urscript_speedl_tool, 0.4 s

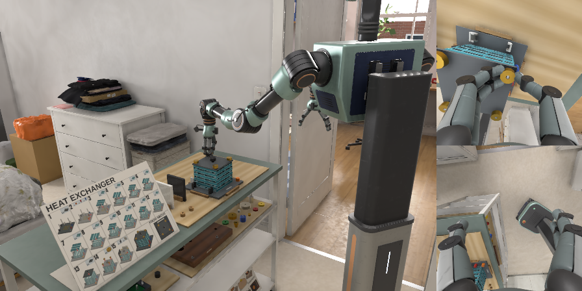R 492 532 1763, 1 100 -1, 79 -1 -61, 126, tips 0 -80 143, 12 78 144, -12 79 144. L -56 606 1600, 0 100 0, 41 1 91, 14, tips 0 16 144, 12 -16 145, -12 -15 145. Base. Camera 759, -1 33 94, 100 3 0

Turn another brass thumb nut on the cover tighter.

speedl(in_tool([0.000, 0.000, 0.000, 0.00, 0.00, 0.00]), a=5) # right
rq_move(0) # right
set_thumb([0.000, 0.000, 0.000]) # right
set_index([0.000, 0.000, 0.000]) # right
set_middle([0.000, 0.000, 0.000]) # right
speedl(in_tool([-0.002, 0.001, 0.000, 0.00, -0.02, 0.22]), a=5) # left
rq_move(255) # left
set_thumb([0.000, 0.000, 0.000]) # left
set_index([0.000, 0.000, 0.000]) # left
set_middle([0.000, 0.000, 0.000]) # left
set_base([0.000, 0.000, 0.000])
